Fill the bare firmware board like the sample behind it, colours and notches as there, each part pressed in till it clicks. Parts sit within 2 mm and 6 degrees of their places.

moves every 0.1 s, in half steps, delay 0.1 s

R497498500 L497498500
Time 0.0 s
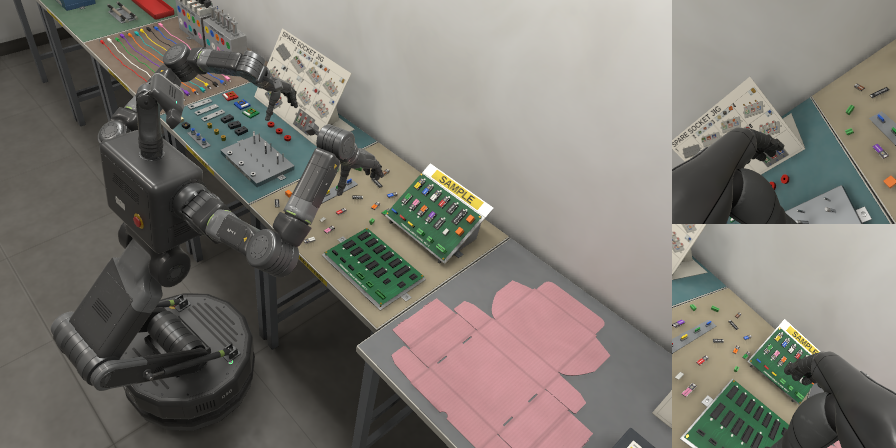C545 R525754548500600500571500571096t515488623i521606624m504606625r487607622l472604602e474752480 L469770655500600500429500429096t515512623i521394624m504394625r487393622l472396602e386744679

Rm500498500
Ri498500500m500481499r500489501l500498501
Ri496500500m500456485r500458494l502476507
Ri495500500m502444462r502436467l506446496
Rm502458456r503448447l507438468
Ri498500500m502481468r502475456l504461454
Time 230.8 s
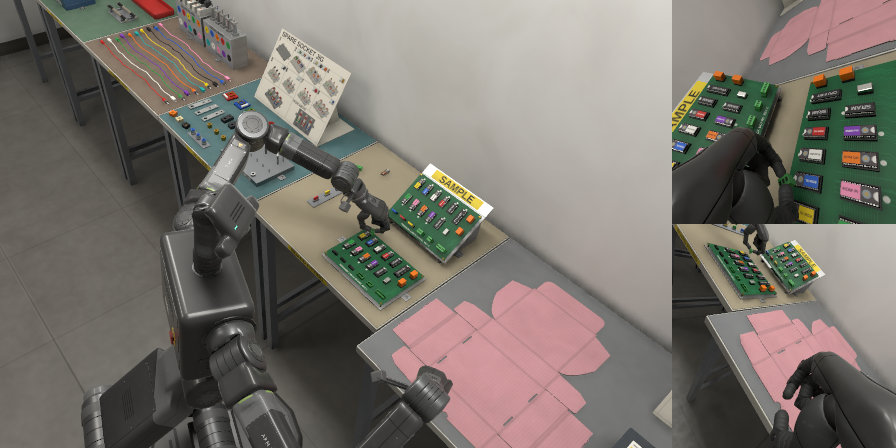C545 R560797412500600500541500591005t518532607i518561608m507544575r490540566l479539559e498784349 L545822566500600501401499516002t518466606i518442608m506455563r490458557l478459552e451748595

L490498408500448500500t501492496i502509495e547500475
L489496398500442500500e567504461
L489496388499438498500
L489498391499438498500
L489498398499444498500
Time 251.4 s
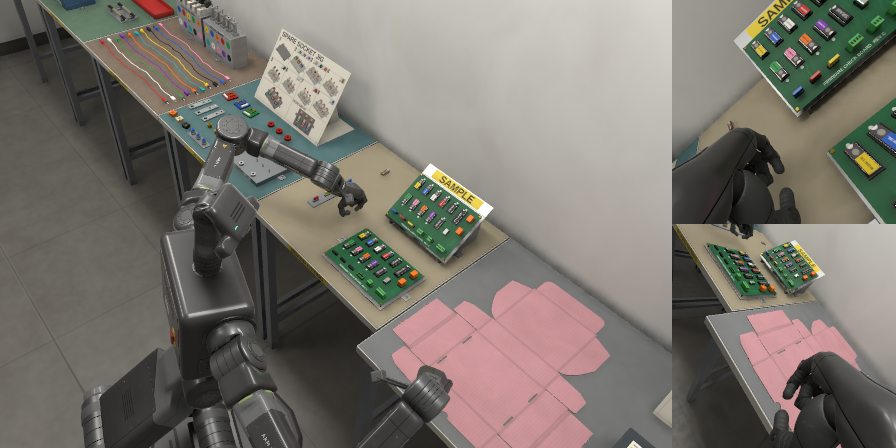C545 R560797412500600500541500591005t518532607i518561608m507544575r490540566l479539559e498784349 L528825595500600500418500443009t518470606i518436608m507457574r490460566l479461560e435760604

L471498629500504500500
L472498628
L472498631502504499500
L471498629
L469498630501504502500e497510503
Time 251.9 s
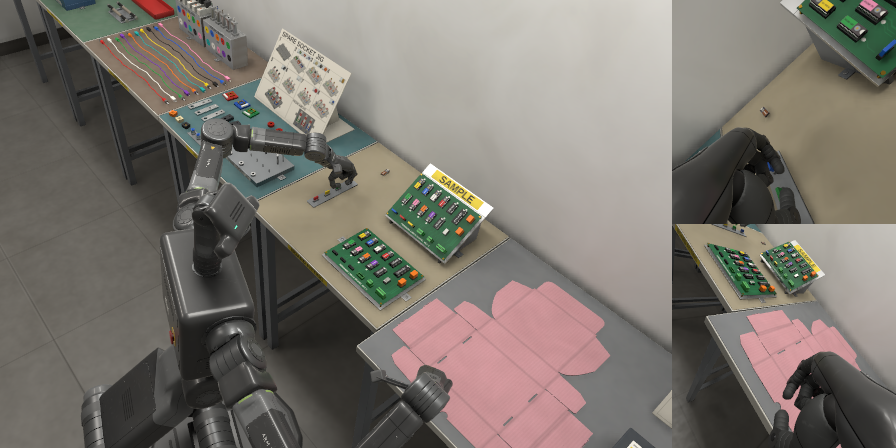C545 R560797412500600500541500591005t518532607i518561608m507544575r490540566l479539559e498784349 L521825629500600499416500446009t518470606i518436608m507457574r490460566l479461560e423765606

L471498626501504502500e513504500
L475498613502504499500e520506499
L479500594502504499500e526510500
L486502568
L490506544503502500500
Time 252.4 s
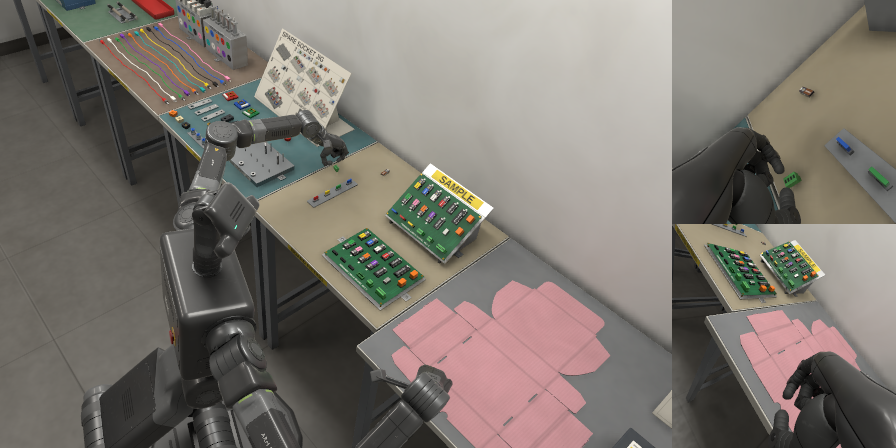C545 R560797412500600500541500591005t518532607i518561608m507544575r490540566l479539559e498784349 L514825657500600499414500448009t518470606i518436608m507457574r490460566l479461560e426768607

L495504519
hold
hold
hold
hold
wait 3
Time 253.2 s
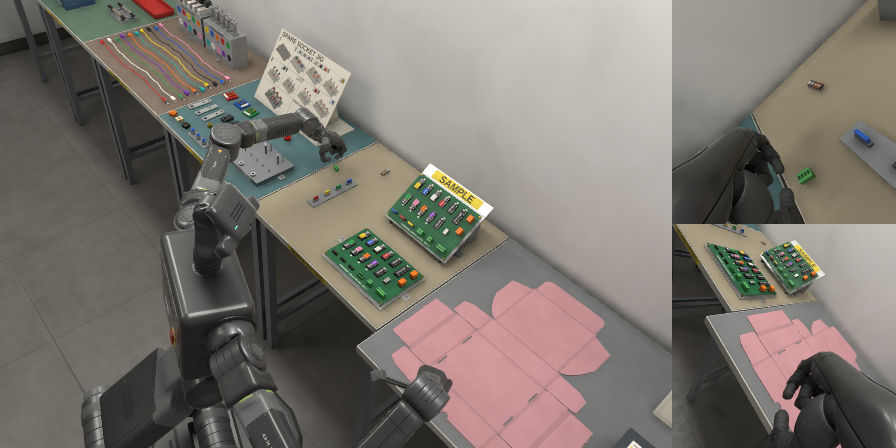C545 R560797412500600500541500591005t518532607i518561608m507544575r490540566l479539559e498785349 L513826661500600500414500449009t518470606i518436608m507457574r490460566l479461560e428769606

L500498497
hold
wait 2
L508510491
L517522486
L519532485
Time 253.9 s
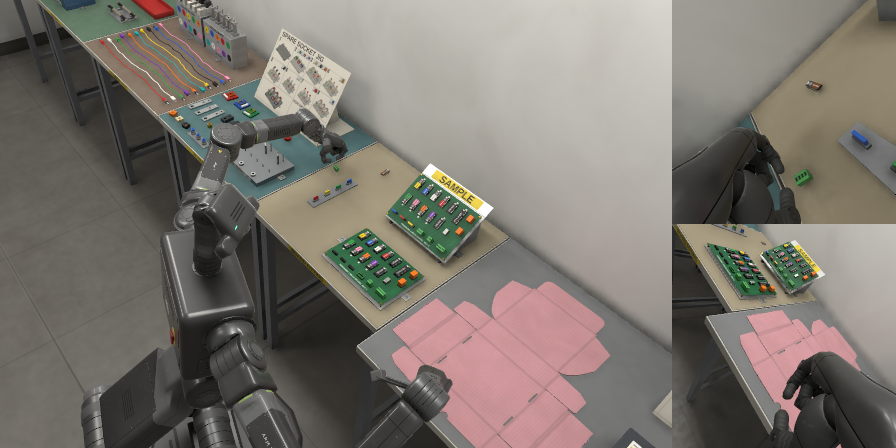C545 R560797412500600500541500591005t518532607i518561608m507544575r490540566l479539559e498785349 L515827660500600500414500449009t518470606i518436608m507457574r490460566l479461560e428769606

L511528491
L503520495
L499510498
hold
L499500498
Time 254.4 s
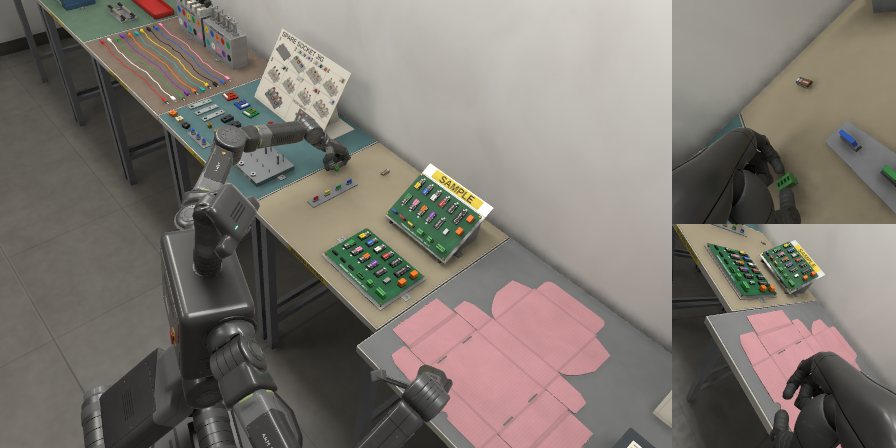C545 R560797412500600500541500591005t518532607i518561608m507544575r490540566l479539559e498785349 L517833659500600500414500449009t518470606i518436608m507457574r490460566l479461560e431771606

Lt500497500i500503500
Lt500495500i501505500
Li501505500
Li501506500
Lt500501500i500501499
Lt500500499i500503498l500500499
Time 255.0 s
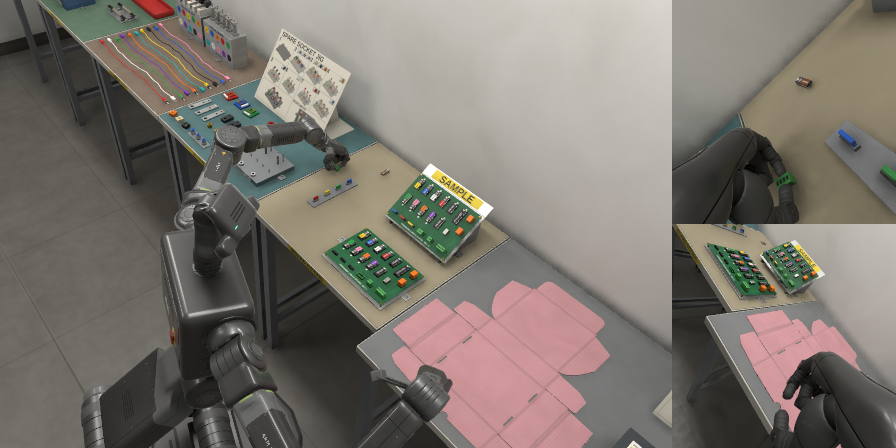C545 R560797412500600500541500591005t518532607i518561608m507544575r490540566l479539559e498785349 L517833659500600500414500449002t517466607i518441609m507457574r490460566l479461560e431771606

Lt501496497i501505496m500500497r500500497l500500497
Lt501493496i501507496l501500497
Lm500500497r500500497
Lt500492497i501508497m500500497r500500497l501499498
Lm500500497l500500498
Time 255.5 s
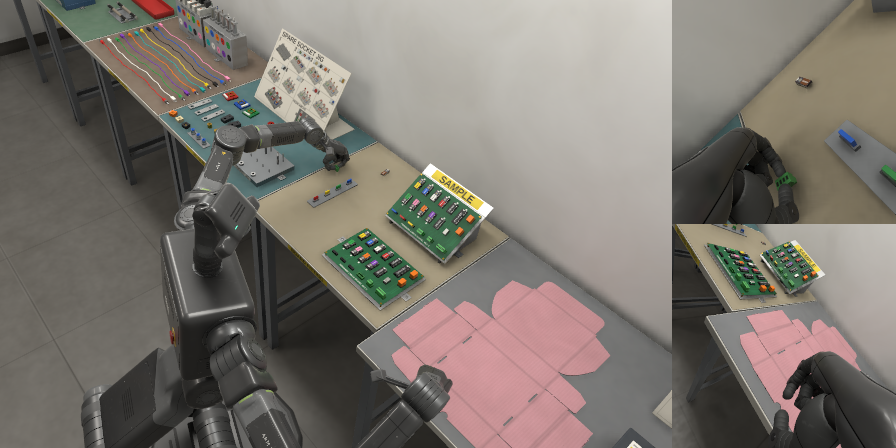C545 R560797412500600500541500591005t518532607i518561608m507544575r490540566l479539559e498785349 L517833659500600500414500449002t518466605i518442607m507456570r491460562l479461556e431771606

Lm500500497r500500497l500500498
Lt501492496i502509495m500500497r500500497l500500498
hold
L497494500m500500497r499499498l500499498
L497488500
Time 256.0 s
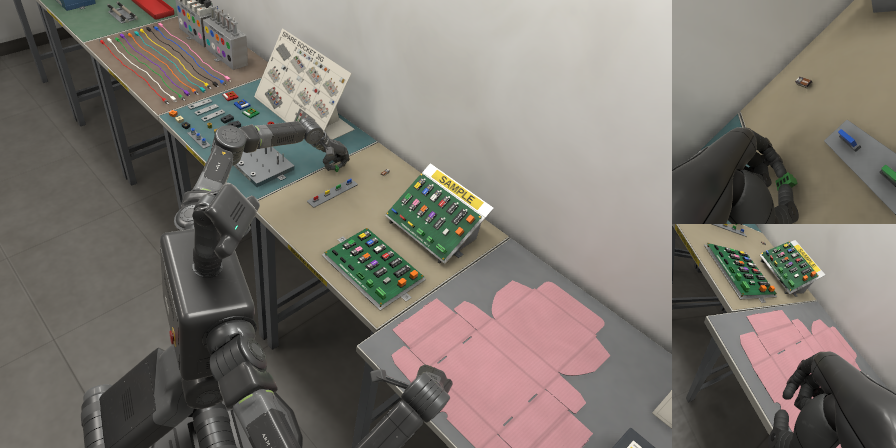C545 R560797412500600500541500591005t518532607i518561608m507544575r490540566l479539559e498785349 L517833659500600500414500449002t518466606i519442608m507456566r491460559l479460554e431771606

L499472496
L501452492m500499498r500499499l500499498
L504444466500498500500
L508452427e468470502
L512468395500496500500r500499499e465474498
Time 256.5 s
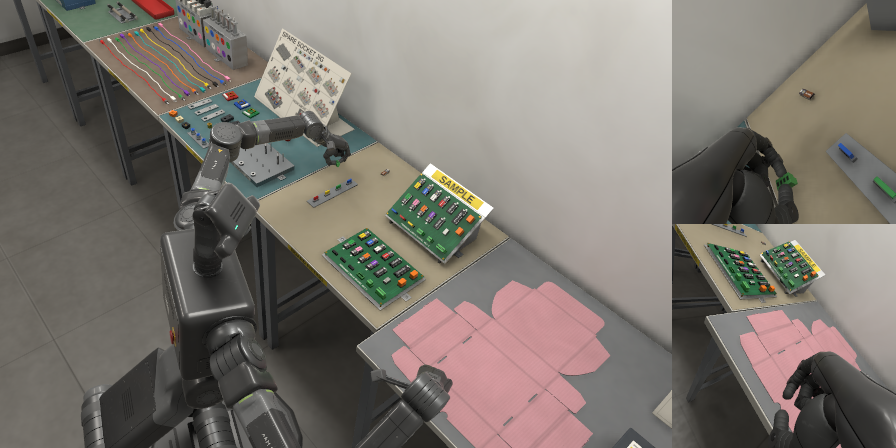C545 R560797412500600500541500591005t518532607i518561608m507544575r490540566l479539559e498785349 L518824654500600500415500448002t518466606i519443608m507455563r490459557l478459551e428768606

L514484378e470480498
L513496373498496501500e484500503
L516498371498496501500r500498499e493502501
L516498371500494500500e509492498
L516498371499496498500
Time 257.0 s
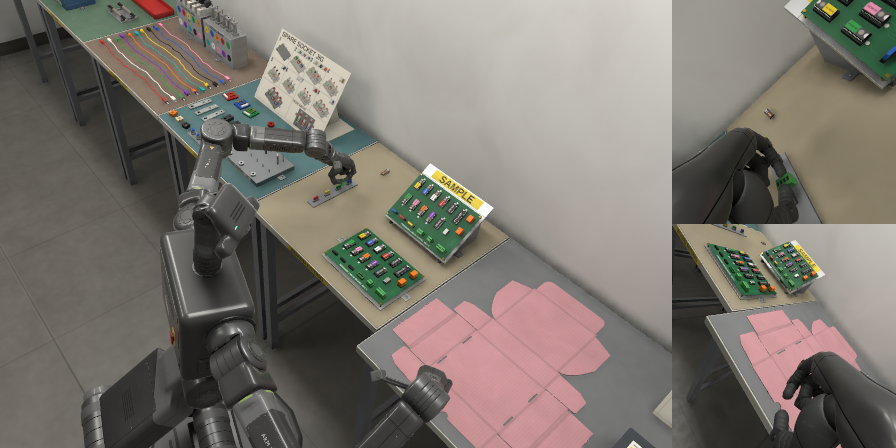C545 R560797412500600500541500591005t518532607i518561608m507544575r490540566l479539559e498785349 L522822623500600501416500445002t518466606i519443608m507455563r490457556l478459551e422765606

L516498371497496500500
L515500372498496501500
L516498371498496501500e557478487
L515500372498496501500e561470484
L515498372499494498500e574470476
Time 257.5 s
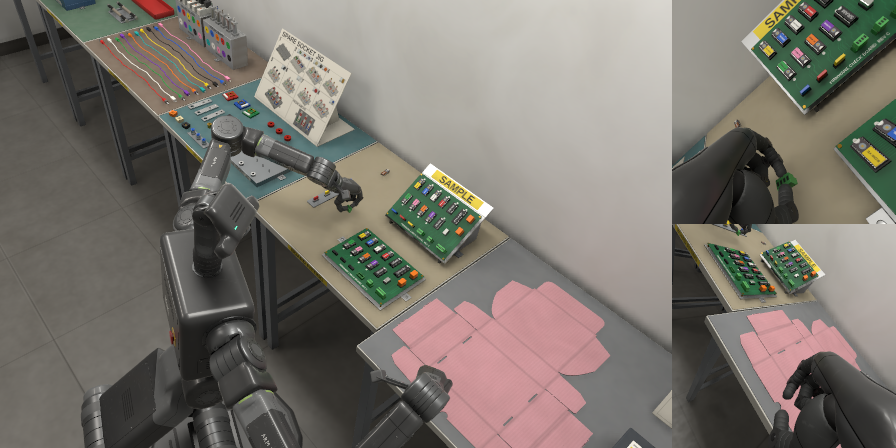C545 R560797412500600500541500591005t518532607i518561608m507544575r490540566l479539559e498784349 L526822590500600500418500442002t518466606i519443608m507455563r490457556l478459551e431761605

L515498372e583472469
L513498371498496501500
L513500373498496501500
L515498372498496501500e597478445
L516498377500496500500e596478435
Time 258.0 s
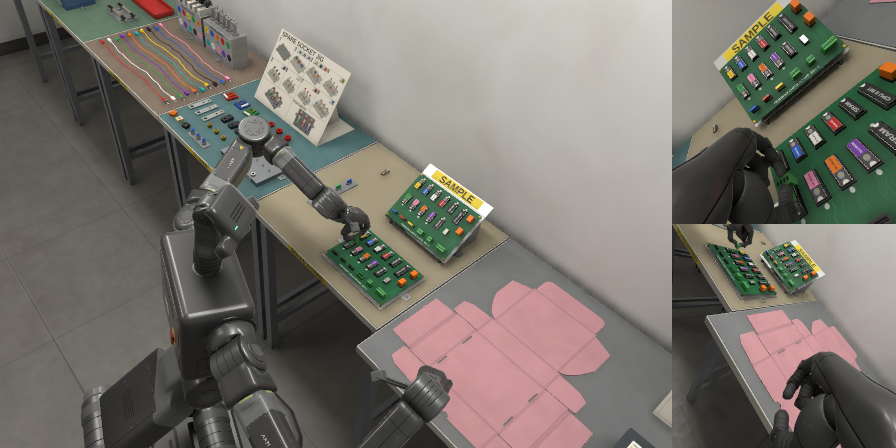C545 R560797412500600500541500591005t518532607i518561608m507544575r490540566l479539559e498785349 L531822557500600500421500439002t518466606i519443608m507455563r490457556l478459551e453755597

L514498383500496500500e590480430
L511502399499496498500
L508506424
L504514451497498500500
L501516476
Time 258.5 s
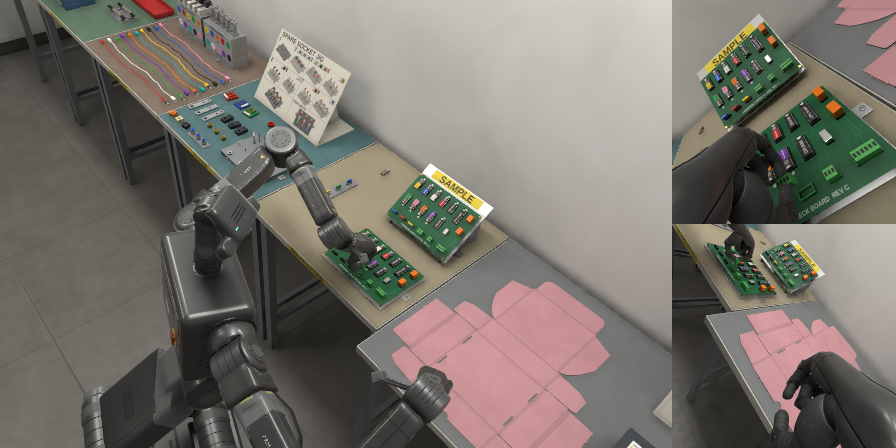C545 R561797412500600500541500591005t518532607i518561608m507544575r490540566l479539559e498785349 L535823532500600500423500436002t518466606i519443608m507455563r490457556l478459551e473751581

L498508491
hold
hold
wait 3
L498498504
hold
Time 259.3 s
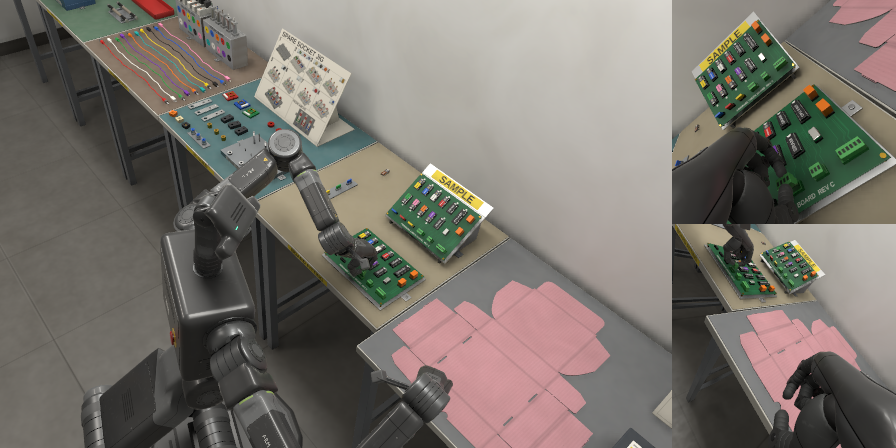C545 R560797412500600500541500591005t518532607i518561608m507544575r490540566l479539559e498785349 L535825529500600499423500436002t518466606i519443608m507455563r490457556l478459551e476753579

hold
hold
L494502502502496499500
L493508503502494499500
L493510501500494500500
L496508501
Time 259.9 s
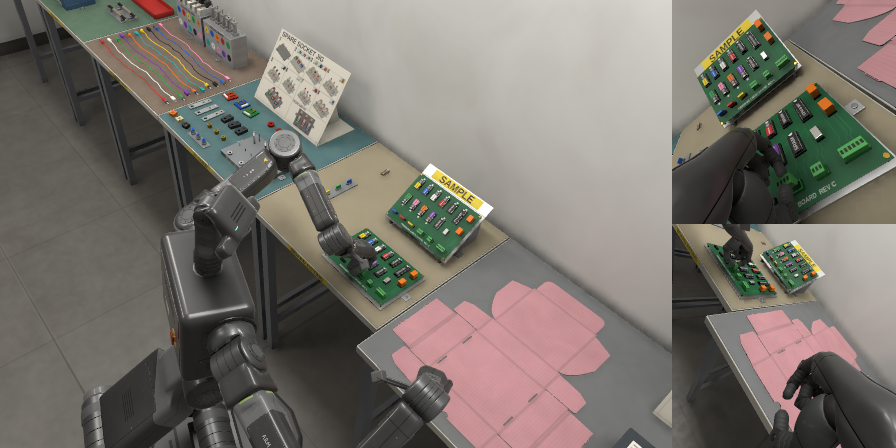C545 R560797412500600500541500591005t518532607i518561608m507544575r490540566l479539559e498785349 L534826530500600500425500434002t518466606i519443608m507455563r490457556l478459551e477753579

L498508501
L497510503
L497508503
hold
L498500501
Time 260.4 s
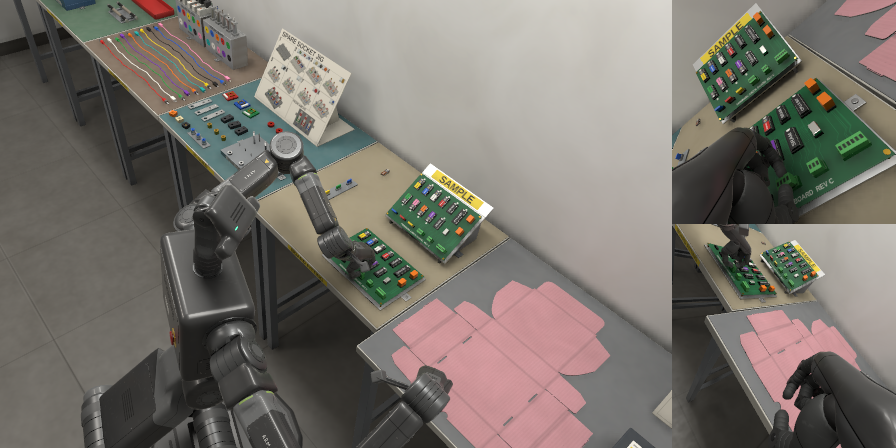C545 R560797412500600500541500591005t518532607i518561608m507544575r490540566l479539559e498785349 L534828530500600500425500433002t518466606i519443608m507455563r490457556l478459551e477755579

hold
hold
Lt501496499i501504498
Lt499500500i500501500
Lt500501500i500499500
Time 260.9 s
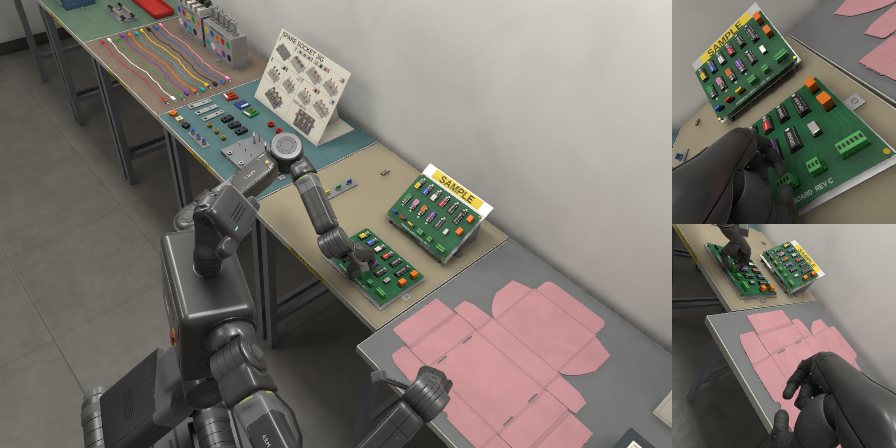C545 R560797412500600500541500591005t518532607i518561608m507544575r490540566l479539559e498785349 L534828530500600500425500433002t518466606i519443608m507455563r490457556l478459551e477755579

Lt500502500i500498500
Lt500503500i500497500
hold
hold
Lt500499500i499498500m500501503r500502502l500501501
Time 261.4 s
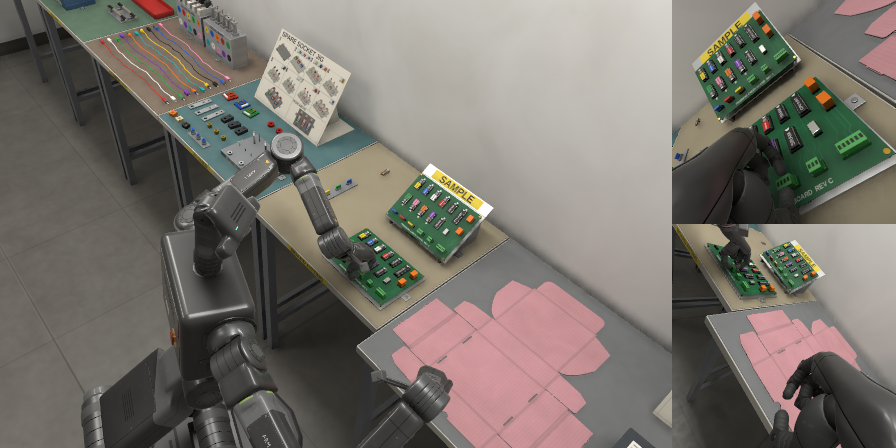C545 R560797412500600500541500591005t518532607i518561608m507544575r490540566l479539559e498785349 L534828530500600500425500433007t518469606i519439608m507455563r490457556l478459551e477755579

L498490501m500501507r500501504l500501503
L498480501m500502507r500502507l501502506
L497476500i500502499m499500509r500502509l501502508e496482495
Lt500497499i500504498m499500505r500501506l501501505
L494494499t500498500i500503499m500499504l500500503
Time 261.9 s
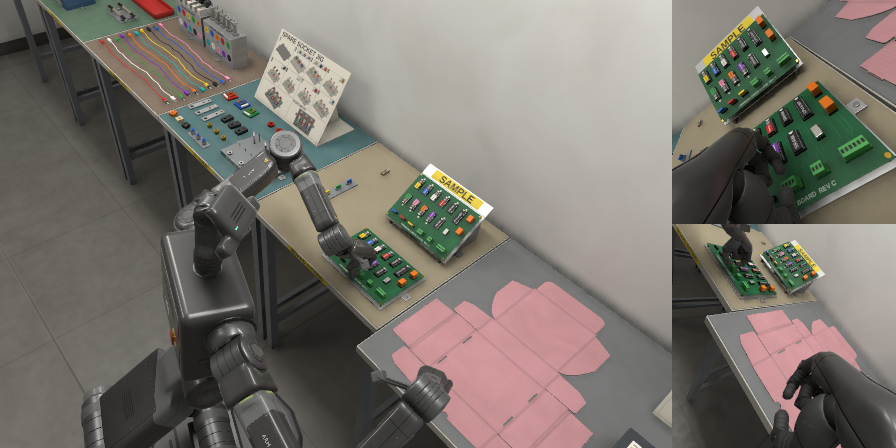C545 R560797412500600500541500591005t518532607i518561608m507544575r490540566l479539559e498785349 L534825530500600500425500433005t518468606i518439608m506457572r490460564l479461558e477753579

L493498501t500496500i501505500r500500501
L493498501
L493498501i501504501
L493500501t500498500i500505500
L496502501t500498500i500505500
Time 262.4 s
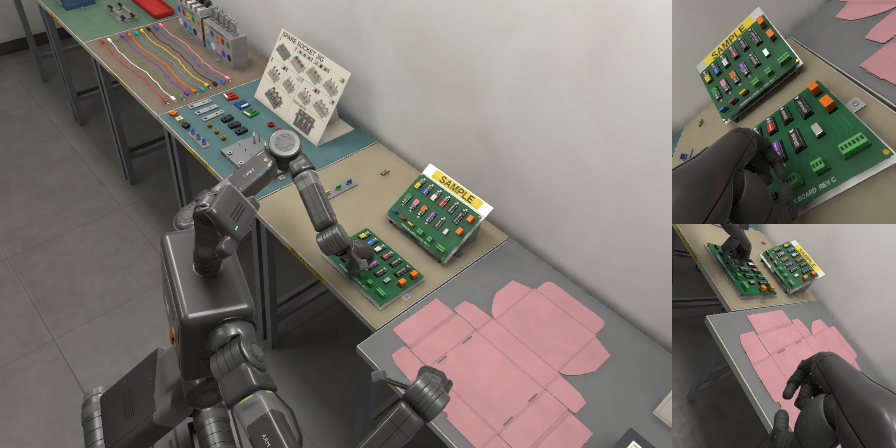C545 R560797412500600500541500591005t518532607i518561608m507544575r490540566l479539559e498784349 L533825530500600500425500433000t518464606i519445608m507456575r490460566l479461559e476752579

L496510501t500498500
L498520501t500497500
L498526501t500496500
L496532501t500501500i500499501
L496532498t500497498i500502501m500500499r500500499
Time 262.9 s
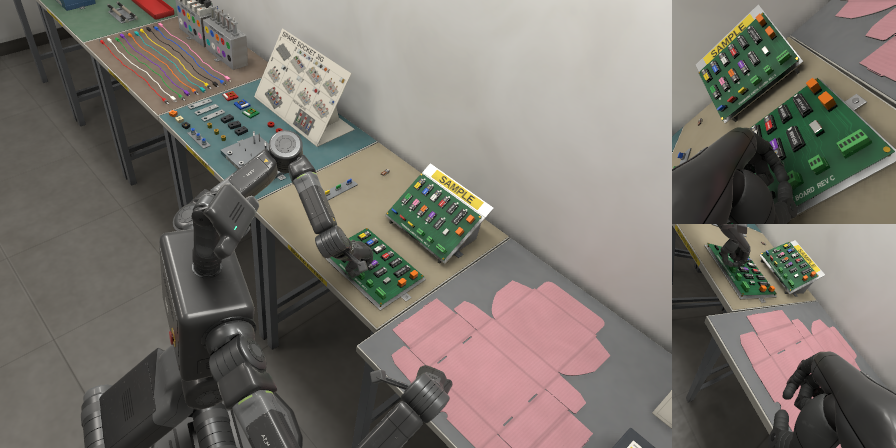C545 R560797412500600500541500591005t518532607i518561608m507544575r490540566l479539559e498784349 L533827530502600500426501433000t518462607i520450605m507456575r490460566l479461559e477754579

L497532500t501494497i501504500m500500497r500500497l501500497
L496530498t500496499i500502502
Lm500500497r500500497
Lm500500497r499499498l500499498
L496524498
L496506498t500498500i499498504m500500499l500499500
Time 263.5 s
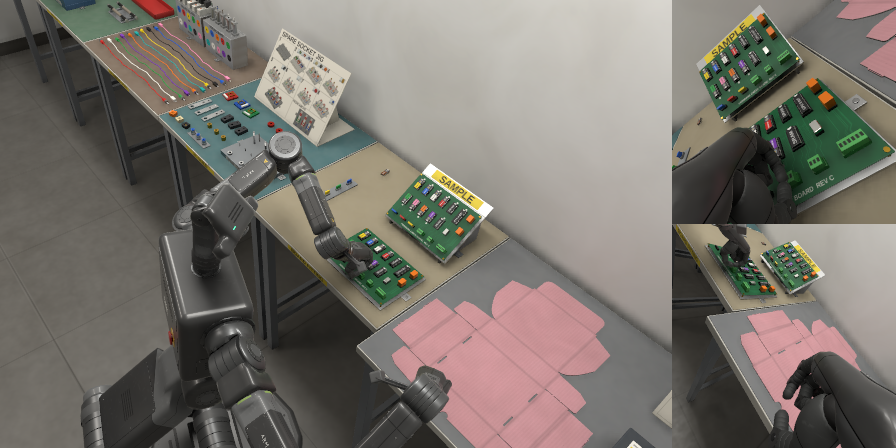C545 R560797412500600500541500591005t518532607i518561608m507544575r490540566l479539559e498784349 L533828530503600500426502433000t517463605i520451603m507456571r490460562l479461556e477755579

L496484498t500501501i498492505m500500502r500500502l500500502
L497468500t500504501i498489504r500501503l500501504e493476495
L497456505501500502500r500501503
L493454523500492500500m499500502r500500502
L493458545500482500500t500502500i500498500m499500502
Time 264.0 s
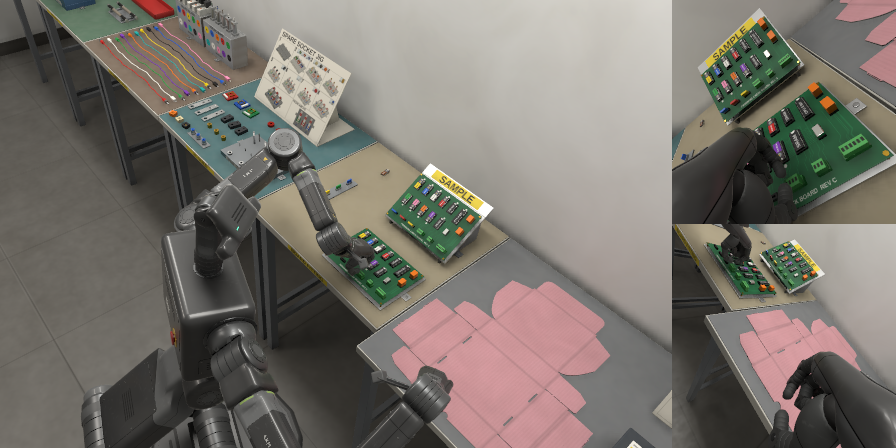C545 R561797412500600500541500591005t518532607i518561608m507544575r490540566l479539559e498785349 L533823530500600500425500433002t517465606i518441608m507456571r490460565l478461559e476751579

L493474555500476500500r500500501
L493488552500478500500m500500502
L494496533500486500500
L497498513
hold
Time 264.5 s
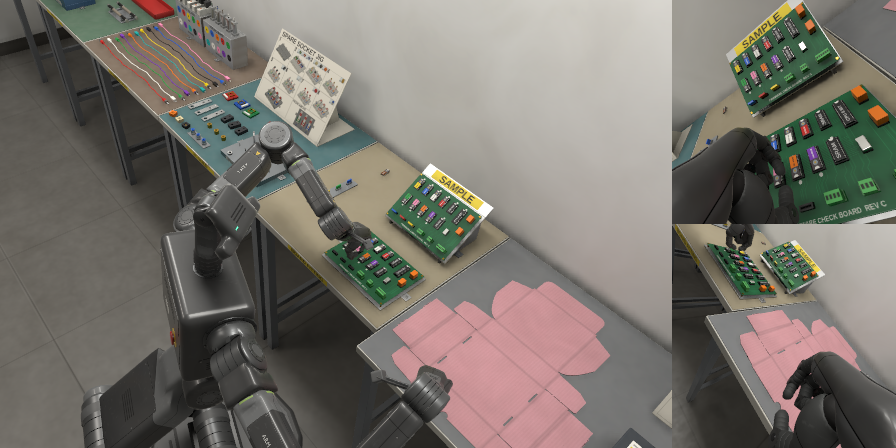C545 R560797412500600500541500591005t518532607i518561608m507544575r490540566l479539559e498785349 L531817541500600500437500422005t517467606i518439608m506456574r490460566l478461560e470749584

hold
hold
Lt500501501i499499502
Lt501508509i498490511
Lt501524517i497474517
Lt501534516i497464513
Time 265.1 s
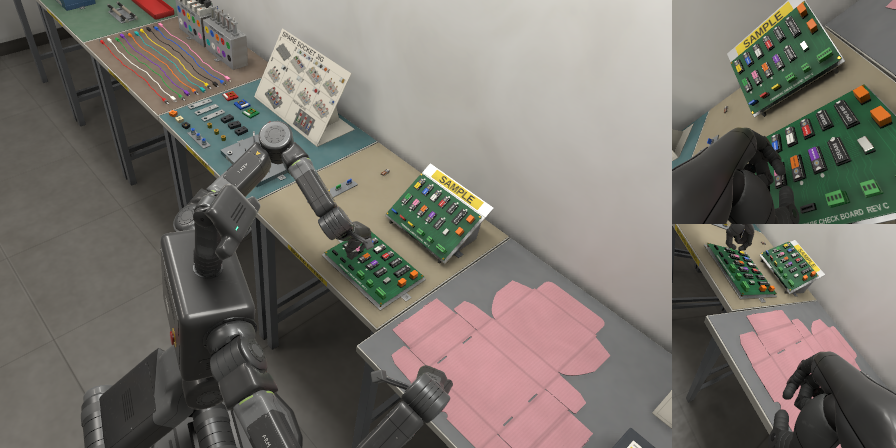C545 R560797412500600500541500591005t518532607i518561608m507544575r490540566l479539559e498785349 L531817541500600500437500422008t517469609i517436612m506456575r490460566l478461560e470749583

Lt500536508i500469505
Lt497523501i500481499
Lt497511498
hold
hold
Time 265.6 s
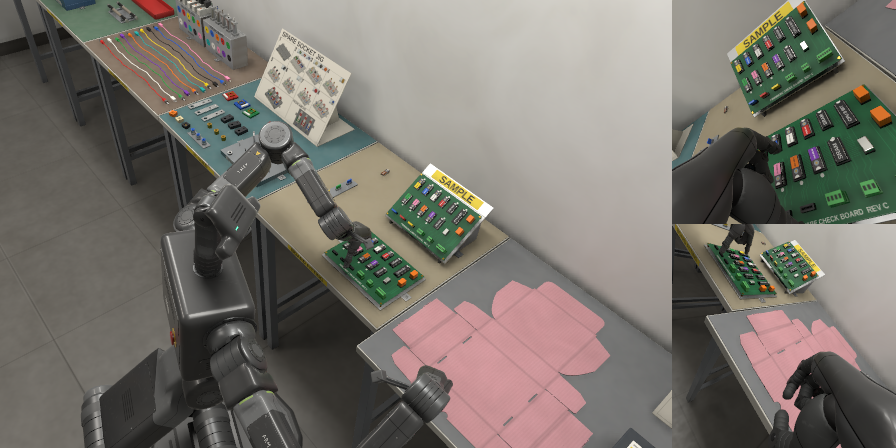C545 R560797412500600500541500591005t518532607i518561608m507544575r490540566l479539559e498785349 L531817541500600500437500422070t516511624i515396624m506456575r490460566l478461560e470749583

hold
Rt501501500i500501501
Rt517509502i498513507m499500508r500500502
Rt537525498i497538511m497518538r499502524l500498508
Rt544541486i505569496m495566549r495536552l495512535
Rt531552473i508561487m497598525r493589540l485551543
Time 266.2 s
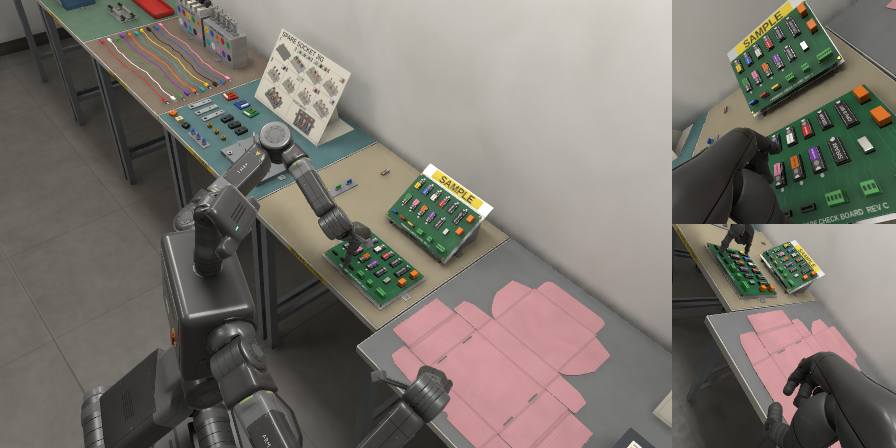C545 R560797412500600500541500591007t544546609i515586619m505549600r490539580l479538564e498785349 L531817541500600500437500422071t515512623i515396624m506456575r490460566l478461560e470749583

Rt503551467i508538483m501592489r494596511l481577521
Rt492533477i506513491r497567484l484568494
Rt494514487i503506495m502511492l493531488
Rt496499502i498489510m500487510r499506494l499508495
Rt496483511i491457525m499444521r501472515l501490507
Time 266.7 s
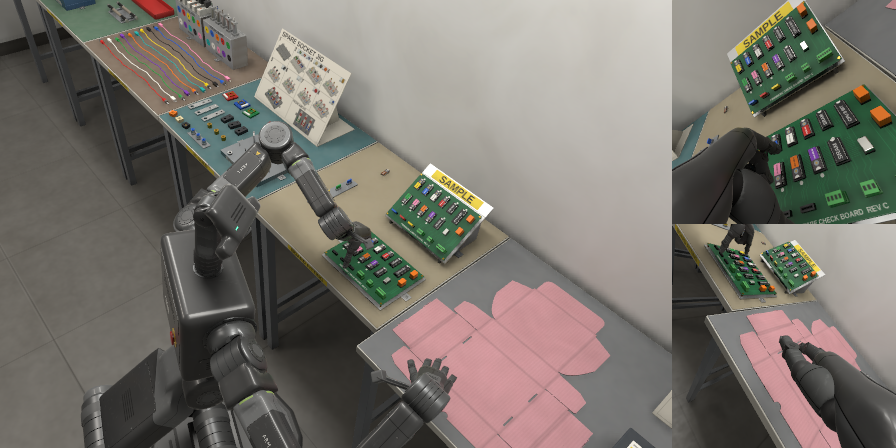C545 R560797412500600500541500591028t560602574i526639602m504651605r483639604l459615592e498785349 L531817541500600500437500422071t515512623i515396624m506456575r490460566l478461560e470749583

Rt486468515i491425525m500407495r504421508l509454511
Rt474457506i496424512m502414461r507405471l516427487
Rt470459496i500452500m503450454r506432451l515438463
Ri500481497r503476456l513470460
Rt488487495i500495499l506495479
